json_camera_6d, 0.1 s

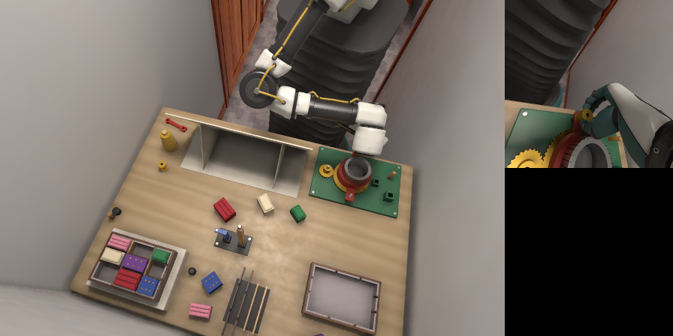R 357 -66 997, 1 44 90, 63 -70 34, 19, tips 15 30 124, 24 64 125, 6 64 125, -10 40 59, -21 39 54. Base. Camera 953, -1 -44 -90
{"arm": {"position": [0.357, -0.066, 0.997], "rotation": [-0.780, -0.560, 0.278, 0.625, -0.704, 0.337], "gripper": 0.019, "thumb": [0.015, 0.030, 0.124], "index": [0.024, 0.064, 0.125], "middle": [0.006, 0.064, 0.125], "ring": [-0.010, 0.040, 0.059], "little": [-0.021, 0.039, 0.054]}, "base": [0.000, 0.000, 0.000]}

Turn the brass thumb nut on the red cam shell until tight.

{"arm": {"position": [0.357, -0.066, 0.997], "rotation": [-0.747, -0.596, 0.296, 0.665, -0.674, 0.321], "gripper": 0.004, "thumb": [0.018, 0.057, 0.113], "index": [0.022, 0.051, 0.120], "middle": [0.005, 0.050, 0.119], "ring": [-0.010, 0.040, 0.058], "little": [-0.021, 0.040, 0.052]}, "base": [0.000, 0.000, 0.000]}
